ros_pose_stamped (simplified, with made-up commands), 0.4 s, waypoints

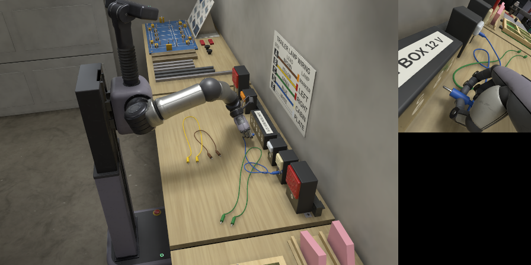R 547 -39 852, 37 -3 -93, -7 -100 0, 2, tips 15 28 90, 17 47 91, 5 38 53, -9 37 46. Base. Camera 112 -1310 1845, 12 80 -59, 98 -18 -4
pose: {position: {x: 0.5467, y: -0.0387, z: 0.8524}, orientation: {x: 0.981, y: -0.033, z: 0.189, w: 0.008}}
gripper: {position: 0.0020}
thumb: {thumb_x: 0.0154, thumb_y: 0.0281, thumb_z: 0.0901}
index: {index_x: 0.0170, index_y: 0.0470, index_z: 0.0912}
middle: {middle_x: 0.0055, middle_y: 0.0384, middle_z: 0.0525}
ring: {ring_x: -0.0091, ring_y: 0.0368, ring_z: 0.0459}
base: {forward: 0.0000, left: 0.0000, turn_left: 0.000}

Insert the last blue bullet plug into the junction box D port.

pose: {position: {x: 0.5569, y: -0.0387, z: 0.8528}, orientation: {x: 0.985, y: -0.037, z: 0.168, w: 0.006}}
gripper: {position: 0.0000}
thumb: {thumb_x: 0.0166, thumb_y: 0.0389, thumb_z: 0.0846}
index: {index_x: 0.0176, index_y: 0.0370, index_z: 0.0849}
middle: {middle_x: 0.0055, middle_y: 0.0384, middle_z: 0.0526}
ring: {ring_x: -0.0091, ring_y: 0.0370, ring_z: 0.0458}
base: {forward: -0.0001, left: 0.0000, turn_left: 0.000}
